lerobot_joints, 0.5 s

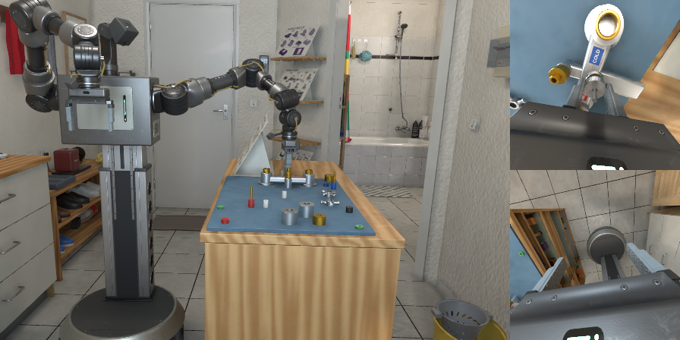R joints 141 -12 -121 91 -44 48 -161, 453 61 1144, 0 0 -100, 0 -100 0, 110. L joints 57 129 -90 100 -60 15 158, 43 729 946, 0 -1 -100, -100 -3 0, 35. Torso joints 734. Base. Camera 1725 524 1292, -98 4 -21, 3 100 3
{"right_j1.pos": 140.8, "right_j2.pos": -11.5, "right_j3.pos": -121.4, "right_j4.pos": 91.4, "right_j5.pos": -43.7, "right_j6.pos": 48.4, "right_j7.pos": -160.6, "right_grip.pos": 100, "left_j1.pos": 56.7, "left_j2.pos": 128.5, "left_j3.pos": -90.4, "left_j4.pos": 100.4, "left_j5.pos": -59.6, "left_j6.pos": 15.4, "left_j7.pos": 157.9, "left_grip.pos": 32, "t1.pos": 733.9, "forward.pos": 0.0, "left.pos": 0.0, "turn_left.pos": 0.0}

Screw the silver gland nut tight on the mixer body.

{"right_j1.pos": 140.8, "right_j2.pos": -11.6, "right_j3.pos": -121.4, "right_j4.pos": 91.3, "right_j5.pos": -43.7, "right_j6.pos": 48.5, "right_j7.pos": -160.7, "right_grip.pos": 100, "left_j1.pos": 46.7, "left_j2.pos": 128.4, "left_j3.pos": -91.2, "left_j4.pos": 101.3, "left_j5.pos": -49.0, "left_j6.pos": 18.6, "left_j7.pos": 97.1, "left_grip.pos": 0, "t1.pos": 733.9, "forward.pos": 0.0, "left.pos": 0.0, "turn_left.pos": 0.0}
